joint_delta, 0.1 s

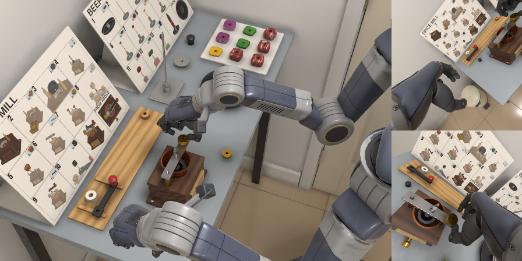R joints -35 34 4 84 -20 -85 26, 537 21 131, -1 0 -100, 100 1 -1, 18, tips 15 23 106, 17 69 107, 6 43 74, -10 40 66, -21 39 59. L joints 54 39 -26 102 44 -103 -25, 473 348 214, 0 0 -100, -94 34 0, 52, tips 15 -13 124, 23 -80 126, 6 -80 125, -10 -40 66, -22 -39 60. Torso joints 682. Base. Camera 193 744 1127, 25 -59 -77, -93 -38 -1

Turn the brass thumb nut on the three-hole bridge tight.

R463510484482481494549499t503501500i500500500m500500500r500500500l501500499 L499501500495500502499500t500500500m500500500r500500500l500500500 B500500500
